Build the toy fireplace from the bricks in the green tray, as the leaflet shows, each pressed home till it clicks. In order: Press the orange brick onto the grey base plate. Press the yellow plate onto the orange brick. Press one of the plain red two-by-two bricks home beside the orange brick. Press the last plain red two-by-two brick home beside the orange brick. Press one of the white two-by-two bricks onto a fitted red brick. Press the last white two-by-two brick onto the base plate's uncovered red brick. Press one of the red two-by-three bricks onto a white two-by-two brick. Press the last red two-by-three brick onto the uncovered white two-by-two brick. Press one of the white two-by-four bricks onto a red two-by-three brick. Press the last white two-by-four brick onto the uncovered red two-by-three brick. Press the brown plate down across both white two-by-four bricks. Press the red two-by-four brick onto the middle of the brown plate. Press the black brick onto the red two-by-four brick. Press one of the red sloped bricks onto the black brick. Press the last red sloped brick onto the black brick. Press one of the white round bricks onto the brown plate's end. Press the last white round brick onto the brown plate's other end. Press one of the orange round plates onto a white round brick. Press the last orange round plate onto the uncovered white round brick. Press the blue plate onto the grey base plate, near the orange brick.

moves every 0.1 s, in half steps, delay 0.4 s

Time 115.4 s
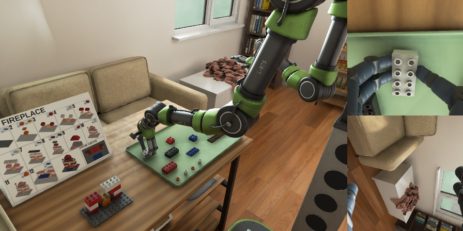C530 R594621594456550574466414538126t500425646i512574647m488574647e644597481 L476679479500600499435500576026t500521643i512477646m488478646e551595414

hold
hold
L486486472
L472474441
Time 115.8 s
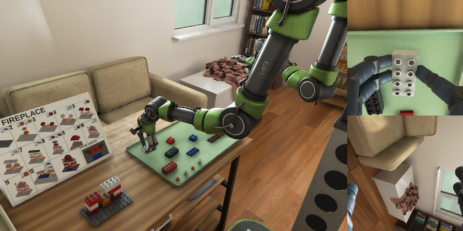C530 R594621594456550574467414538126t500425646i512574647m488574647e644597481 L476674479500600499435500576026t500521643i512478646m488479646e552595413

L456462413500498500500
L450458398
L443452391498496498500
L442452389
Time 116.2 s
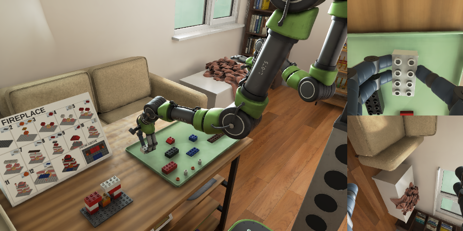C530 R594621594456550574466414538126t500425646i512574647m488574647e644597481 L475673477500600499435501576025t500521643i512478646m488479646e552595413

L442452389
L442452389498498500500
L442450389498496500500
L442450389
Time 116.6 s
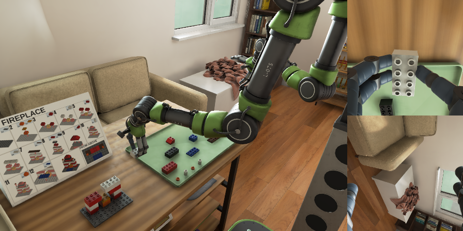C530 R594621594456550574467414538126t500425646i512574647m488574647e644597481 L466665460501600499434501575025t500521643i512478646m488479646e553596408

L442450389498496498500
L442452389
L442452389496498499500
L444456388496498499500
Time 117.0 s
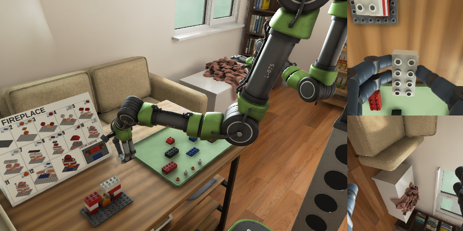C530 R594621594456550574466414538126t500425646i512574647m488574647e644597481 L456657441501600499433501574025t500521643i512478646m488479646e551596406

L444474388
L447502392498496498500
L458548415
L472584443498496500500
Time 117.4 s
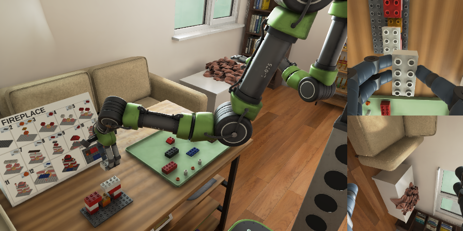C530 R594621594456550574466414538126t500425646i512574647m488574647e644597481 L446649422502600498432503573025t500521643i512478646m488479646e544594403

L488594471498498500500
L496578488
L502548498
hold
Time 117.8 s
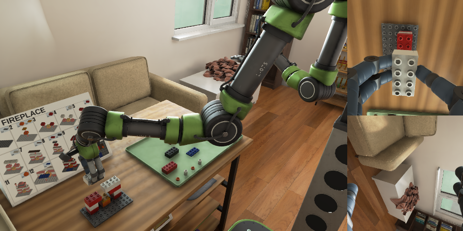C530 R594621594456550574466414538126t500425646i512574647m488574647e644597481 L437652405503600497431504572025t500521643i512478646m488479646e535592399

hold
hold
hold
Lt500479492m500520492
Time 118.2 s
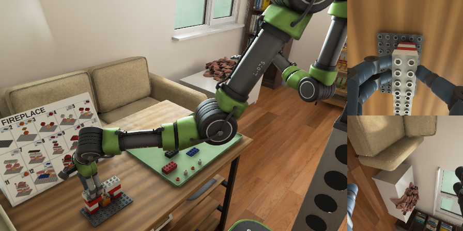C530 R594621594456550574466414538126t500425646i512574647m488574647e644597481 L436664402503600496430505571025t500521643i512478646m488479646e531590398

hold
hold
hold
hold
L506498503
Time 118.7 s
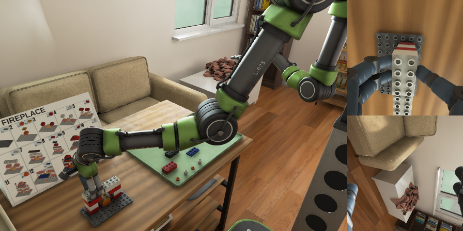C530 R594621594456550574466414538126t500425646i512574647m488574647e644597481 L436665403503600496430505571025t500521643i512478646m488479646e531590398

L509500505
hold
L504502501
L502504502
L502504500
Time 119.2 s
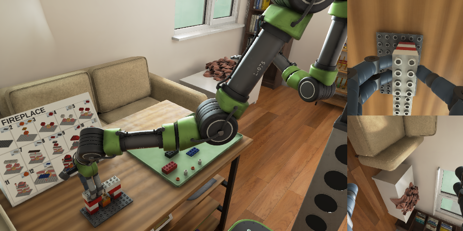C530 R594621594456550574466414538126t500425646i512574647m488574647e644597481 L436665403503600496430505571026t500521644i512478646m488479646e531590398

L502504500
L502504500
L502508500
L504510499
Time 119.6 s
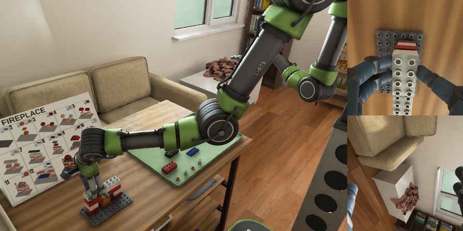C530 R594621594456550574466414538126t500425646i512574647m488574647e644597481 L436666403503600496430505571026t500521644i512478646m488479646e532590399

L504514499
L504518499
L504522499
L506526499
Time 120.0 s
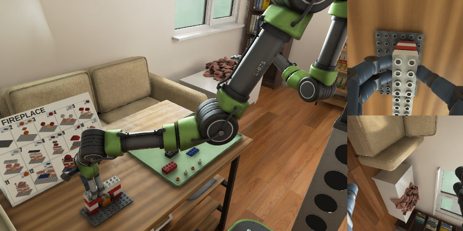C530 R594621594456550574466414538126t500425646i512574647m488574647e644597481 L436666403503600496430505571025t500521644i512478646m488479646e531590399

hold
L506520499t500478491m500519494
hold
hold
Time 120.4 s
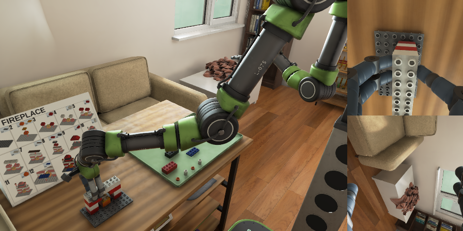C530 R594621594456550574467414538126t500425646i512574647m488574647e644597481 L436667403502600496430504571025t500521643i512478646m488479645e531590399

L504510499t500489496i500510497m500510497
L504500499t500501500i500501500m500501500
L504498499t500502500i500499500m500499500
L504496499t500503500i500498500m500498500
L504486499t500503500i500497500m500497500
L504472499
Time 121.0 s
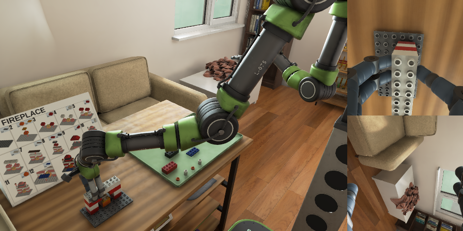C530 R594621594456550574467414538126t500425646i512574647m488574647e644597481 L436667403502600496430504571026t500520643i512477646m488478646e531590399

L502462500t500502501i500498500m500497500
L502464500t500503501i500498500
L502474500t500504502m500498501
Li500498500m500498500
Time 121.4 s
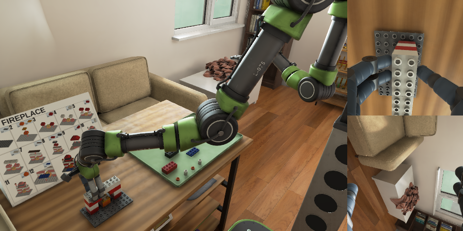C530 R594621594456550574466414538126t500425646i512574647m488574647e644598481 L437667403503600496430505571032t500524643i512475646m488476646e532590399

Lm500498501
Lt500501500m500499500
Lt500501500
hold
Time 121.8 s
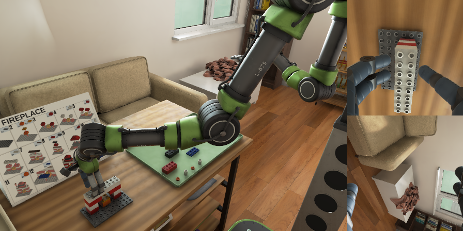C530 R594621594456550574466414538126t500425646i512574647m488574647e644597481 L437661403502600496430505571038t500527644i512472646m488473646e533591399

Lt500503501i500498501m500497501
Lt500514503i500487503m500487503
Lt500525504i500473504m500473504
Lt500538500i500462500m500462500
Lt500530498
Lt500521496i500480496m500480496
Lt500509497
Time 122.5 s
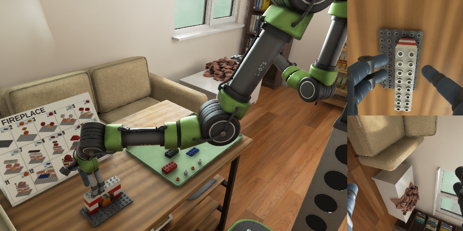C530 R594621594456550574466414538126t500425646i512574647m488574647e644597481 L437661403503600496430505571049t500534647i512468647m488467648e533591399

hold
hold
L516478514500526500500t500492500i500508500m500508500
L532460530500554500500t500488500i500512500m500512500
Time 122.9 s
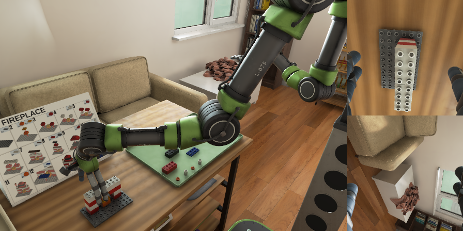C530 R594621594456550574466414538126t500425646i512574647m488574647e644597481 L437661403503600496430505571124t500571647i512431648m488430648e533591399

L553460549500576498500t500488500i500511500
L569476561497586496500t500489499i500511499m500510499
L578494568498594498500t500489500i500511500m500510500
L580502572498598500500t500488500i500511500m500511500
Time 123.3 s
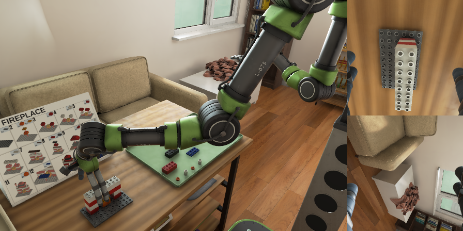C530 R594621594456550574466414538126t500425646i512574647m488574647e644597481 L437660404503600496432505574126t500573646i512428647m488428647e533591399

L582508572498602502500t500488500i500512500m500511500
L583512574497604506500t500488496i500512496m500511498
L582514572497606508500t500488490i500512491m500511493
L580512572497608510500t500487485i500513485m500512488
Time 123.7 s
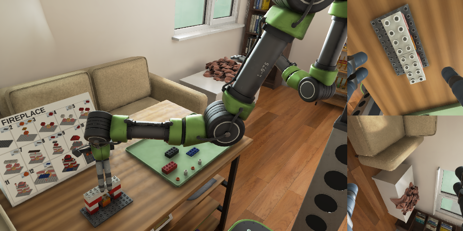C530 R594621594456550574466414538126t500425646i512574647m488574647e644597481 L447655413501600493474507596097t500557645i512444647m488443647e537593401

L580512572496610513500t500488488i500511488m500512486
L580512572496610517500t500489493i500510493m500511490
L582512570494610519500t500490497i500510497m500510495
L582512570495612521500t500498498i500502498m500502498
